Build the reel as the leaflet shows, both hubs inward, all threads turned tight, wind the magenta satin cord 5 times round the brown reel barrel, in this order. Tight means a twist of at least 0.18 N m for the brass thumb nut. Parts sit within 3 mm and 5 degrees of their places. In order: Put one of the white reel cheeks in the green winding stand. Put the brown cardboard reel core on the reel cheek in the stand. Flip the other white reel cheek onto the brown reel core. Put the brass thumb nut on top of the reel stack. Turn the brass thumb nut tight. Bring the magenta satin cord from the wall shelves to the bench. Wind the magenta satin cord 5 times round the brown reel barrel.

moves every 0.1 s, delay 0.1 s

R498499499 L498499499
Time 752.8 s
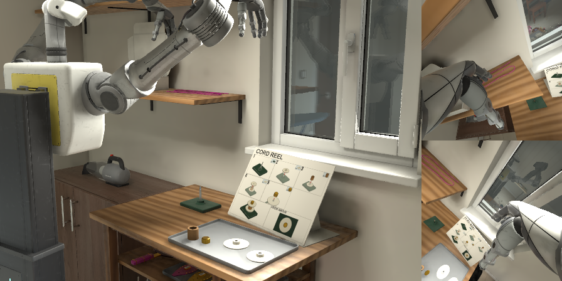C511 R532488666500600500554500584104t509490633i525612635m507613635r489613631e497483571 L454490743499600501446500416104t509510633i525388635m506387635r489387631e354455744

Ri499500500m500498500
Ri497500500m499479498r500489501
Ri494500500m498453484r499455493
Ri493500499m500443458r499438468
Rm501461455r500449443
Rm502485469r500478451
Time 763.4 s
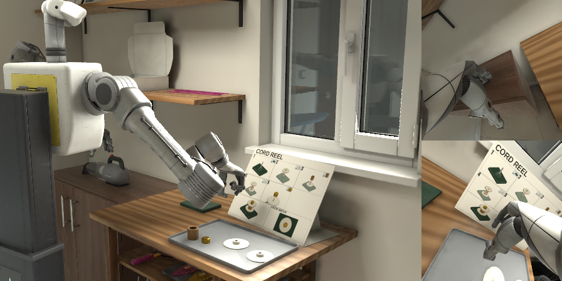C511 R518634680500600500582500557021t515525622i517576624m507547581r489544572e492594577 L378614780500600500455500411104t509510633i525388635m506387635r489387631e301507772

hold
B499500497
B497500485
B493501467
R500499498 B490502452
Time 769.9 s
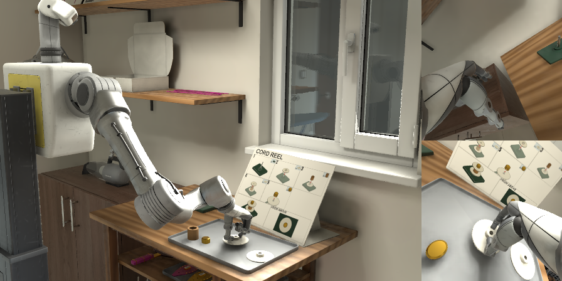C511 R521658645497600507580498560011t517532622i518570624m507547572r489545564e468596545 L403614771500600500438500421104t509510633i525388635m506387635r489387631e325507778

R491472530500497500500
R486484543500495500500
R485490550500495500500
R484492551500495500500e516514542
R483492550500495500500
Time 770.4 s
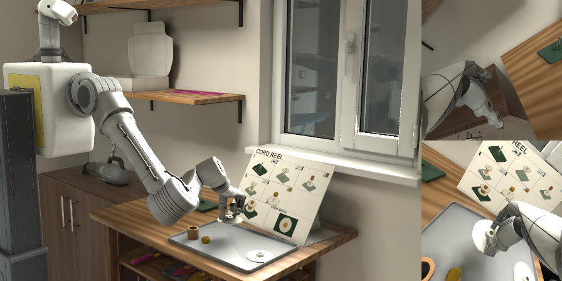C511 R515648665497600507576498565011t517532622i518570624m507547573r489545565e476601561 L403614771500600500438500421104t509510633i525388635m506387635r489387631e325507778

R483492549500495500500
R484492549500495501500
R484492550500495500500
R484492550501495500500
R484492550501495500500
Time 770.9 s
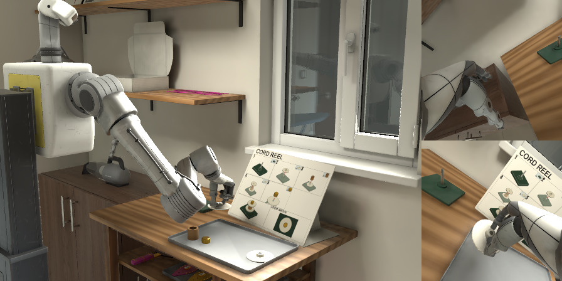C511 R506644692497600506570498572011t517532622i518570624m507547573r489545565e480607586 L403614771500600500438500421104t509510633i525388635m506387635r489387631e325507778

R484492550500495500500t500504499i500496498e507501549
R484492550500495500500r500500499e506498549
R484492549501495500500m500501499
R484492549501495500500
R484494549501496500500r500501499
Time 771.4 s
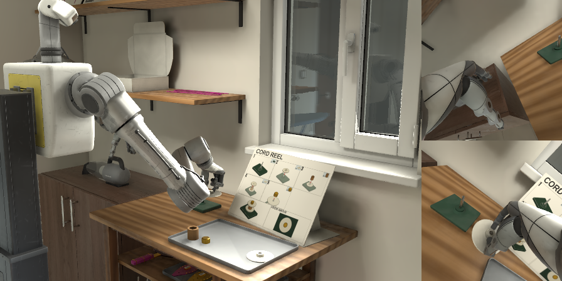C511 R498641717496600505563499577011t517532622i518569623m507547573r489545565e482607607 L402614771500600500438500421104t509510633i525388635m506387635r489387631e325507778

R484496549501496500500
R485499547
R487502542
R490502531e492493532
R493501521e495494522
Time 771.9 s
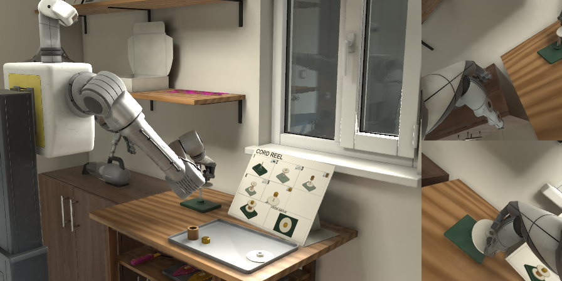C511 R490640743495600505559499581011t517532622i518569623m507548572r489546564e477604632 L402614771501600500438500421104t509510633i525388635m506387635r489387631e325507778

R497500509
R499500501
Rr500499500
Rm500499501r500499501
hold
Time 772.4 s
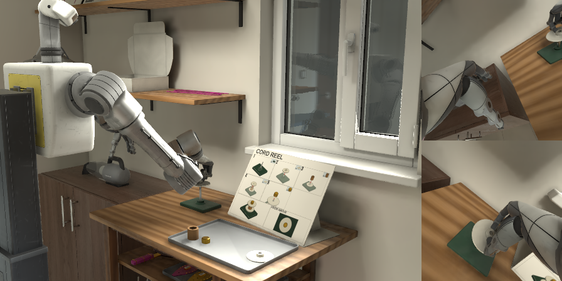C511 R488641749495600506559498581011t517532622i518569623m507548572r489545564e476603637 L402614771501600500438500421104t509510633i525388635m506387635r489387631e325507778

hold
R500499498
R501499497
hold
hold
hold
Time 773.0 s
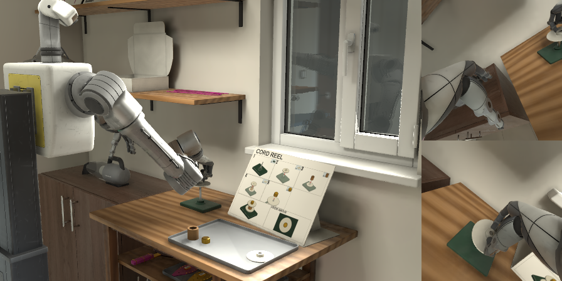C511 R488641749495600506559498581010t517532622i518569623m507547573r489545565e476603637 L402614771501600500438500421104t509510633i525388635m506387635r489387631e325507778

R500501499
R500503499
R500504498499500499500
R501504498
R501505498
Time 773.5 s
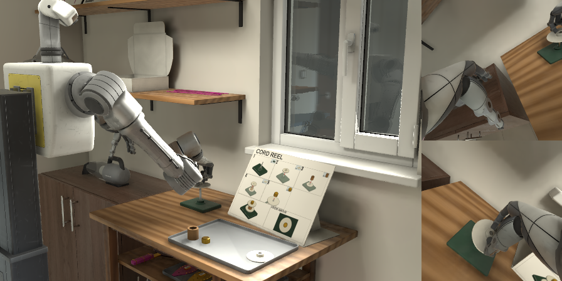C511 R488643749496600505559498581010t517532622i518569623m507547573r489545565e476603637 L402614771501600500438500421104t509510633i525388635m506387635r489387631e325507778

R501505498
R500505499500500500500
R500504499
R500504498
R500504498
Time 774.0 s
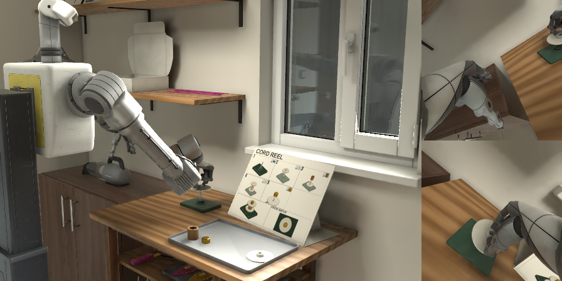C511 R489646749496600505559499581010t517532622i518569623m507547573r489545565e475604637 L402614771501600500438500421104t509510633i525388635m506387635r489387631e325507778

R500505499
R500505499
R500504498
R500504498
R500505498
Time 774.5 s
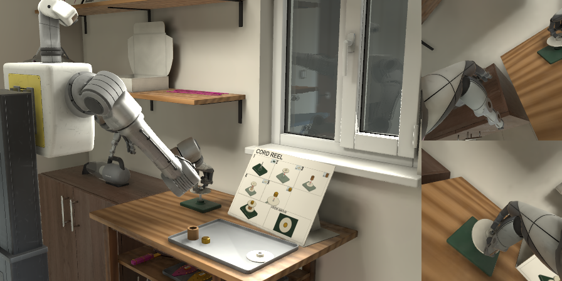C511 R489649749496600505559499581010t517532622i518569623m507547573r489545565e474604637 L402614771501600500438500421104t509510633i525388635m506387635r489387631e325507778

R500505499
R500505499
R500504498
R500504498
R500505498
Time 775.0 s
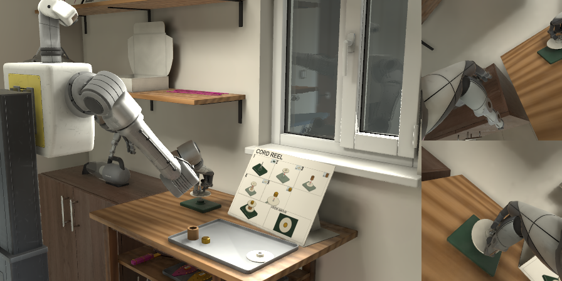C511 R489652749496600505559499581010t517532622i518569623m507547573r489545565e473605637 L402614771501600500438500421104t509510633i525388635m506387635r489387631e325507778

R500505498
R500505499
R500505499
R500504498
R500504498
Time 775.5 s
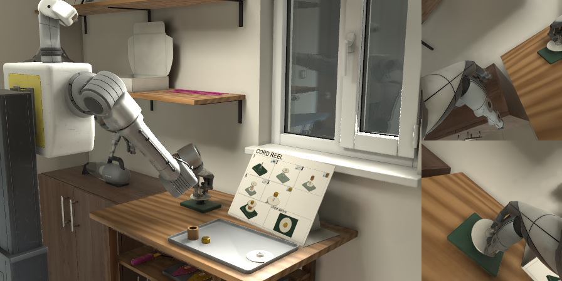C511 R489655749496600505559499581010t517532622i518569623m507547573r489545565e472606637 L402614771501600500438500421104t509510633i525388635m506387635r489387631e325507778

R500505499
R500505499
R499504498
R499504498
R500503499t499502500m500500501r500500501
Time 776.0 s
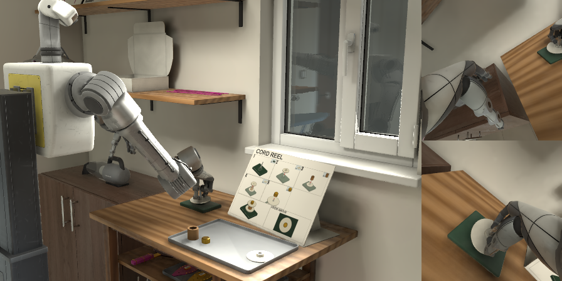C511 R489658749496600505559499581009t517533622i518569623m507547573r489545565e471606637 L402614771501600500438500421104t509510633i525388635m506387635r489387631e325507778

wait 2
Rt499502500i500498500
Rt500501500i500499500
Rt500500499i500501500
hold
R500500498t500499500i500501500
Ri500501500
Rt499497501i499503500
Rt499494500i499506500m500500501r500500501
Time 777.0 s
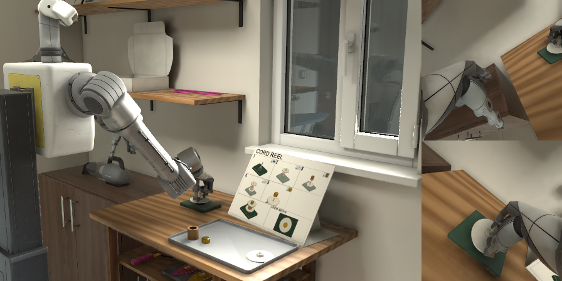C511 R489659749496600505559499581013t516530622i518571623m507547574r489545566e471607637 L402614771501600500438500421104t509510633i525388635m506387635r489387631e325507778

Rt499495500i499507500m500500504r500499503
Ri499506500m500500505r500499504
Rm500500504r500499504
Ri500502501
Rt500502500i500499500m500500501
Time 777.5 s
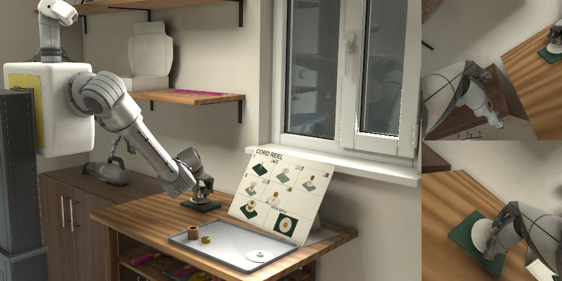C511 R489659749496600505559499581021t516526622i517578623m507547579r489543571e471607637 L402614771501600500438500421104t509510633i525388635m506387635r489387631e325507778

Rt500504500i500496500m500500498r500501498
R500498499m500500496r500500497
R500490499i501496500r500500497
R500478499t500497501i500501501m500500503r500500503e509493502
R500466499
R499458497i500501500r500500503
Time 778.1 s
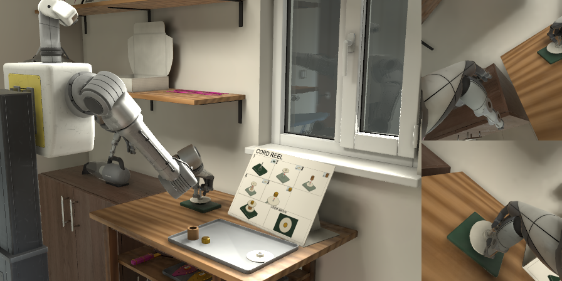C511 R489654749496600505559498581016t516529622i518574623m507547577r489544569e472606637 L402614771501600500438500421104t509510633i525388635m506387635r489387631e325507778

R499458488t499496500i499503500
R499464477t499493500i499507500
R499478462499499500500t498490503i499510503
R498491449i499508504e510506459
R498499443i500504503e508508451
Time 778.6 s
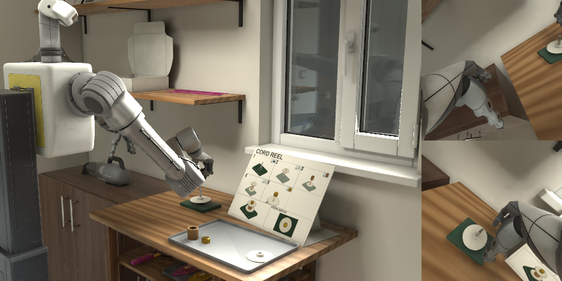C511 R488636740497600505559498581029t514519623i516583625m507547580r489544572e478604629 L402614771501600500438500421104t509510633i525388635m506387635r489387631e325507778

R498500442
R498502442
R497504443
R498507443
R498509444
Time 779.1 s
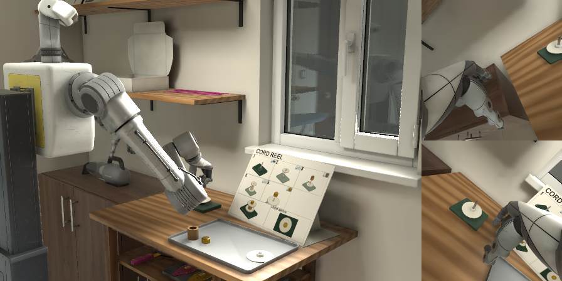C511 R487637707497600505558498581035t514515626i516587628m507547580r489544572e479609594 L402614771501600500438500421104t509510633i525388635m506387635r489387631e325507778

R497511443498499501500e495494445
R498513444e493490445
R498515445e489489445
R497516446e486487446
R497516448
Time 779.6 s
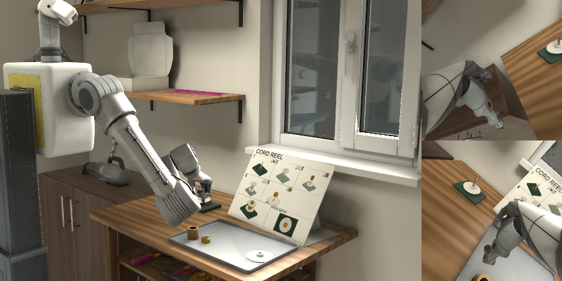C511 R487643680496600503558499582035t514515626i516587628m507547580r489544572e475606569 L402614771501600500438500421104t509510633i525388635m506387635r489387631e325507778

R498515452
R498511462
R498508474
R499504486
hold
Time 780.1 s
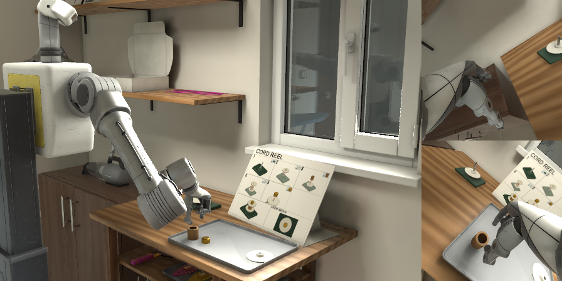C511 R486650658496600503558500582035t514515626i516587628m507547580r489544572e467598547 L402614771501600500438501421104t509510633i525388635m506387635r489387631e325507778

hold
hold
hold
hold
R496506502
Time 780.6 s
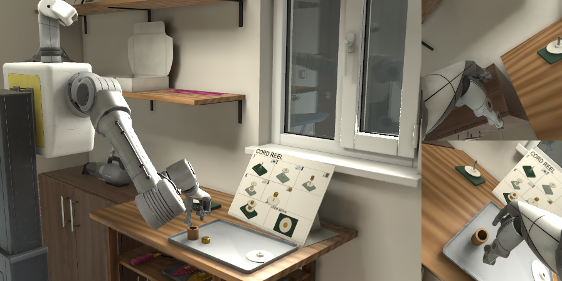C511 R486650657496600503558500582035t514515626i516587628m507547580r489544572e467598546 L403614771501600500438500421104t509510633i525388635m506387635r489387631e325507778

R493512504
R493513504500500499500
R495512503
R496513501
R498512499
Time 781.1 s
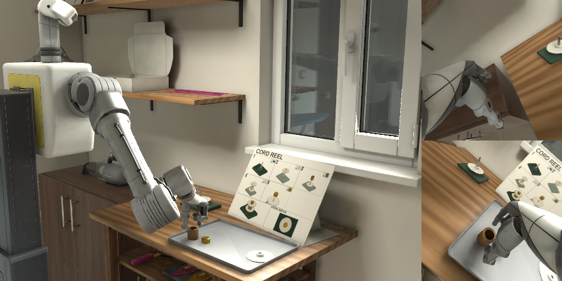C511 R483656659497600503558500582035t514515626i516587628m507547580r489544572e464602548 L402614771501600500438500421104t509510633i525388635m506387635r489387631e325507778

R500511499
R500509500500500500500
hold
R499501499
hold
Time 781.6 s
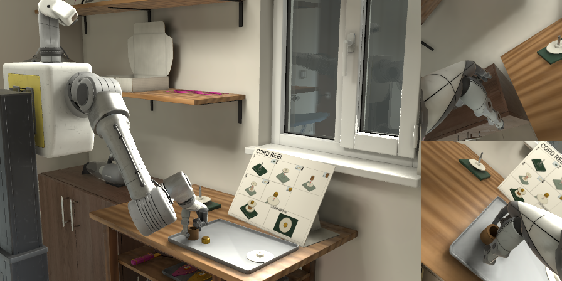C511 R483661658496600503558500582035t514515626i516587628m507547580r489544572e461603549 L403614771501600500438500421104t509510633i525388635m506387635r489387631e325507778

hold
Rt501502498i500498498
Rt501505497i500495496
hold
Ri500496498
Ri500496499
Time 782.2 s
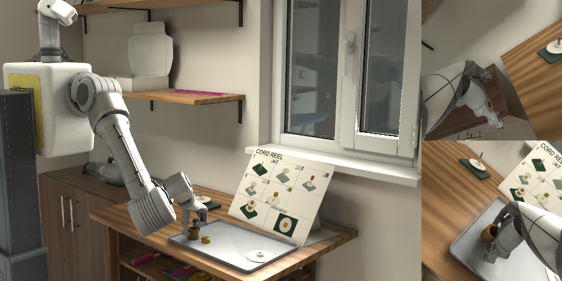C511 R483661658497600503558500582028t515520623i516582624m507547580r489544572e461603549 L402614771501600500438500421104t509510633i525388635m506387635r489387631e325507778

Ri501495500
Rt500502499i500495500
Rt501503499i501495500
Ri501495500
Rt500499500i500499500
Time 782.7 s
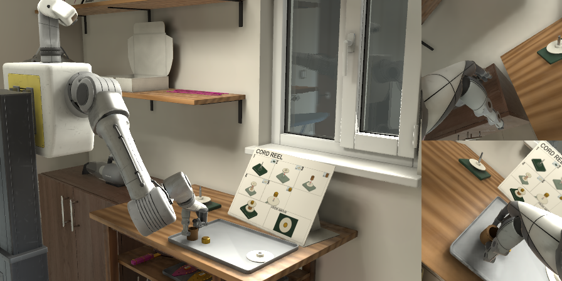C511 R483661658497600503558500582023t515522622i517575624m507547580r489544572e461603549 L402614771501600500438500421104t509510633i525388635m506387635r489387631e325507778

Rt500503500i500497499m500500499r500500499
Rt501507499i501494498m500500497r500500497
Rt500509498i501492497m500500496r500500497
Rt500508498r500500497
Rt500509499i501491497m500500497r500500497
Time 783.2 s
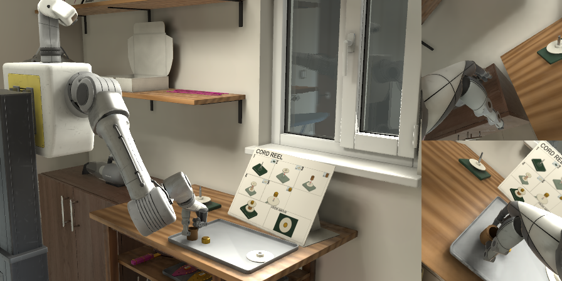C511 R483661658497600503558500582021t515523621i518573623m507547576r489544568e461603549 L402614771501600500438500421104t509510633i525388635m506387635r489387631e325507778

Rt500509499m500500497r500500497
Rt500509499m500500497r500500497
R500498500t500509499m500500497r500501497
R500495500
R500490499t500509498m500500497r500501497
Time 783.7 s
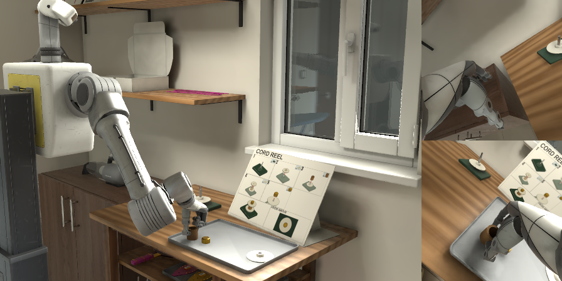C511 R483661659497600503558500582021t515523622i518573623m507547572r489544564e461603549 L402614771501600500438500421104t509510633i525388635m506387635r489387631e325507778

R499485499e510493499
R499479501t500509498m500501497r500501498e513493501
R500471509
R501467519
R502474535
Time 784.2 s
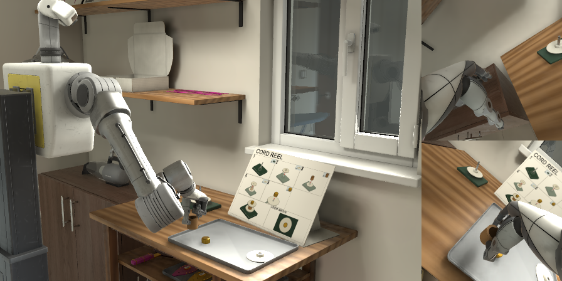C511 R484648663497600503558499582021t515523622i518573623m507548568r489546561e468601552 L402614771500600500438501421104t509510633i525388635m506387635r489387631e325507778

R502484548
R502488554
R502489554
R503490553
R503490552
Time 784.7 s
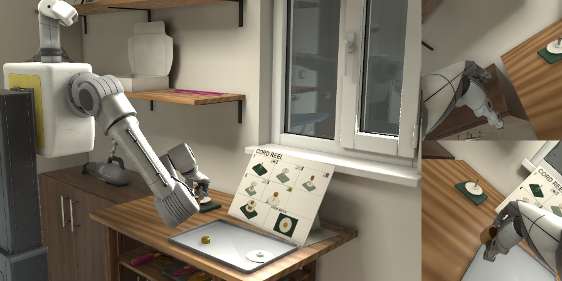C511 R485642688496600502558500582021t515523622i518573623m507548568r489546561e475608575 L403614771500600500438500421104t509510633i525388635m506387635r489387631e325507778

R502489552e511501557
R502489553e509497558
R503490553500501499500e506495557
R503490553
R503492553
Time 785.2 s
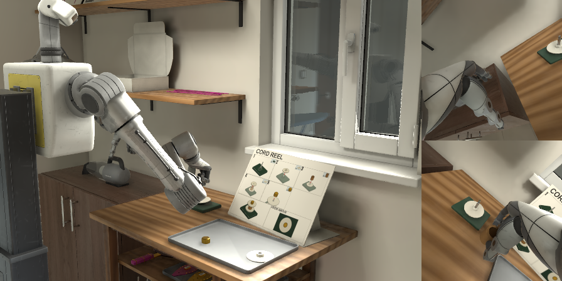C511 R486637717497600501558501581021t515523622i518573623m507548568r489546561e480609607 L402614771501600500438500421104t509510633i525388635m506387635r489387631e325507778

R503494552
R503498550
R503502546
R503503534
R502502522
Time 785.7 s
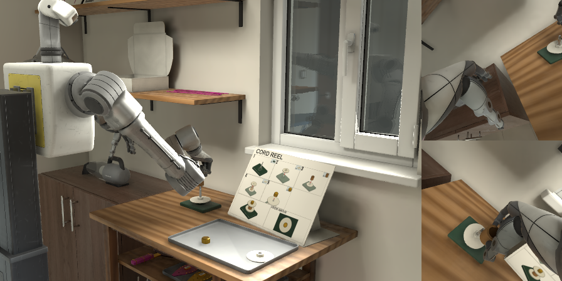C511 R488636746497600501558501581021t515523622i518573623m507548568r489546561e477602637 L402614771501600500438500421104t509510633i525388635m506387635r489387631e325507778

R501501510
hold
hold
hold
R501500499501500500500
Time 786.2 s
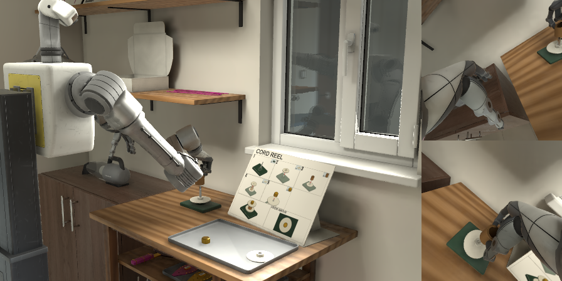C511 R488637749497600502558500581021t515523622i518573623m507548568r489546561e476601640 L402614771501600500438501421104t509510633i525388635m506387635r489387631e325507778

R501501499
R501503499501500501500
R501505499
R501505499
R501504499500501501500
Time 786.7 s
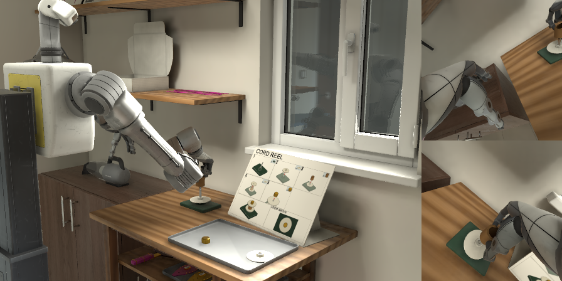C511 R488639750496600503558500581021t515523622i518573623m507548568r489546561e476602639 L402614771501600500438500421104t509510633i525388635m506387635r489387631e325507778

R500504499
R500504499
R500505499
R500505498
R500504498
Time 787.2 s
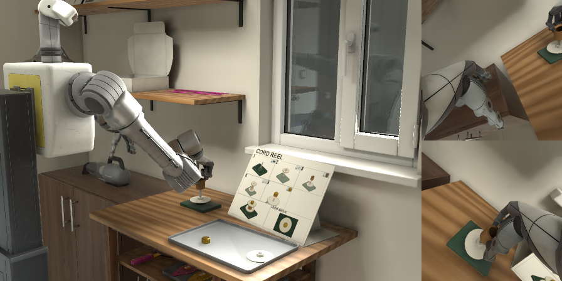C511 R488642750495600503559501581021t515523622i518573623m507548568r489546561e475602639 L402614771501600500438500421104t509510633i525388635m506387635r489387631e325507778

R500504499e502498501
R500505499
R500505498
R500505498
R500504498
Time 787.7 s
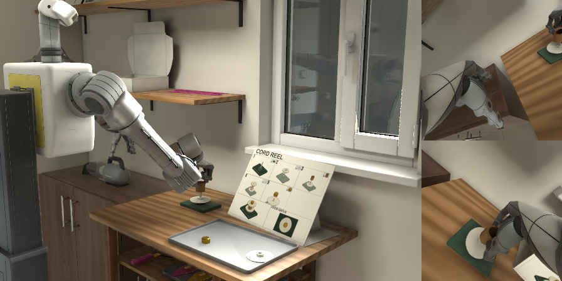C511 R488645750495600503559501581021t515523622i518573623m507548568r489546561e475603639 L402614771501600500438500421104t509510633i525388635m506387635r489387631e325507778

R500504499
R500505499
R500505498
R500505498
R500505498
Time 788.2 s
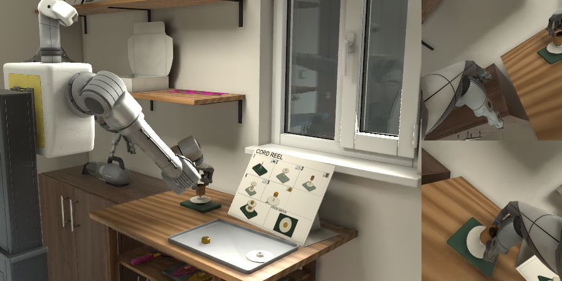C511 R489648750495600503559501581021t515523622i518573623m507548568r489546561e474603639 L402614771501600500438500421104t509510633i525388635m506387635r489387631e325507778

R499504499
R499504499
R500505499
R500505498
R500504498
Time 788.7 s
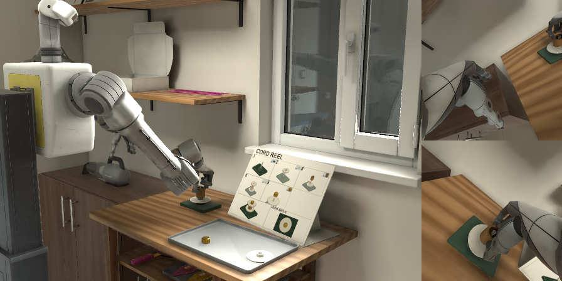C511 R488651750495600503559501581021t515523622i518573623m507548568r489546561e473604639 L402614771501600500438500421104t509510633i525388635m506387635r489387631e325507778

R500504499
R500505499
hold
hold
R500499498
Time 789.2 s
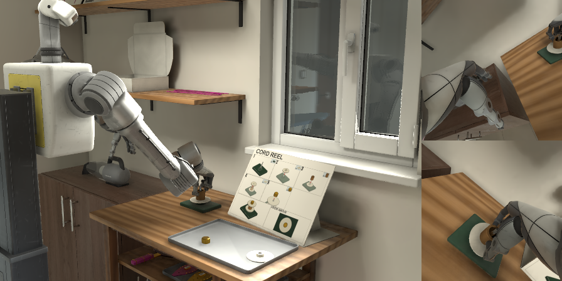C511 R488654750495600503559501581021t515523622i518573623m507548568r489546561e472605639 L402614771501600500438500421104t509510633i525388635m506387635r489387631e325507778

hold
Rt500508498i501493498r500501499
Rt500504499i500497499
Rt500499500i500499500r500499500
Ri500501500r500499501
Rt500499500
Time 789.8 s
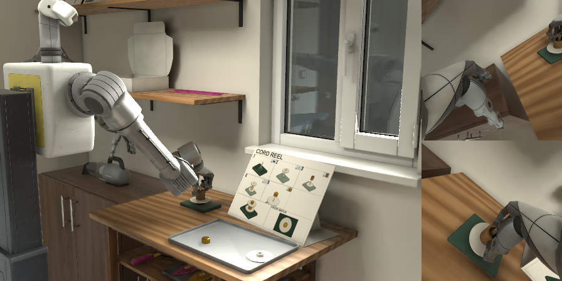C511 R488654750495600503559500581023t515522622i517574623m507548568r489546560e472605638 L402614771501600500438500421104t509510633i525388635m506387635r489387631e325507778

Ri500501500
Rt500498500i500502500
Rt499495503i499507500m500500502r500500501
Rt498492506i499510503m500499506r500499505
Rt499496504m500500506r500499506
Rt500499500m500500507r500499506
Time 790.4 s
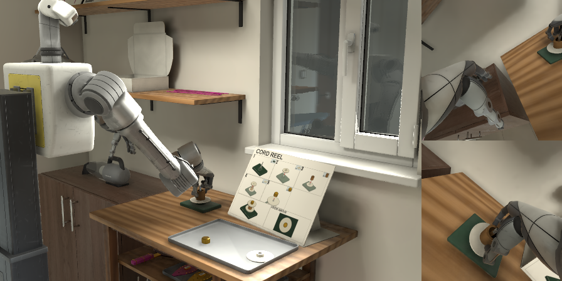C511 R489654750495600503559501581035t513515626i516584625m507547572r489545564e472605638 L402614771501600500438500421104t509510633i525388635m506387635r489387631e325507778

Rt501502498m500500506r500499505
Rm500499505r500499504
hold
Rm500500501
R500491499
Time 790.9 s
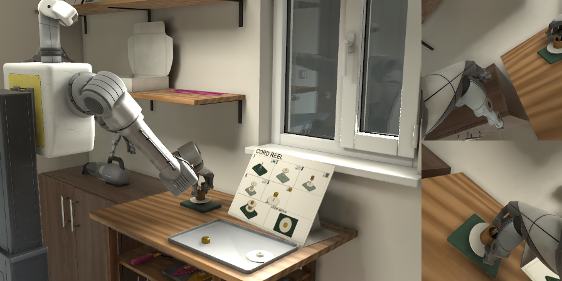C511 R489654750495600503559501581034t514516625i516586626m507547580r489543571e472605638 L402614771501600500438500421104t509510633i525388635m506387635r489387631e325507778

R500481499
R500468499
R500459498i500499499
R505465484t501504497i500496497e515493490
R513479465500501500500i500495497e518499471
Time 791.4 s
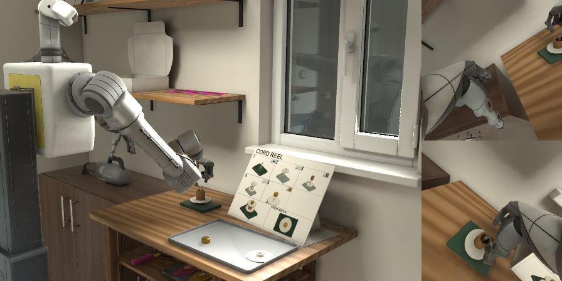C511 R489640749496600503559500581033t514516625i516585626m507547580r489543571e475603639 L402614771501600500438500421104t509510633i525388635m506387635r489387631e325507778

R518492452t501503498i501496498
R520499447500502501500t500502500i500496500
R520502446500502501500i500496500
R519503447500502500500t500503500
R520503447500502500500i500498500
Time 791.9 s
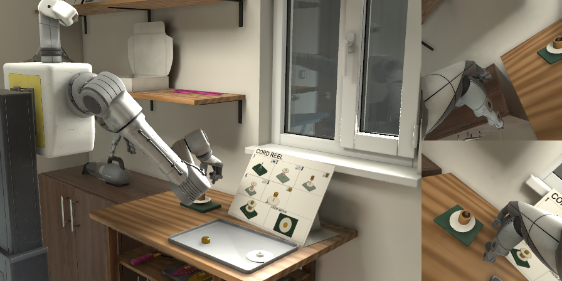C511 R500637721496600505562499579024t515521622i517577623m507547580r489543571e483605612 L402614771501600500438500421104t509510633i525388635m506387635r489387631e325507778

R520503447500502500500t500503500e508496451
R520503447t500501500i500498500
R520504447500502501500i500500501
R519505448t500501500i500501500
R519506448500502500500i500501500
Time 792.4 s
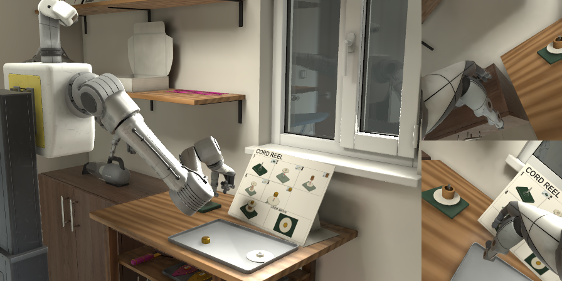C511 R510639696496600505564499577022t515524622i517576624m507547580r489543571e485604589 L402614771501600500438500421104t509510633i525388635m506387635r489387631e325507778

R519507448500502500500
R519508449500502500500t500501500
R519508450500502500500
R519509449500502500500
R519510449500502500500e493480461
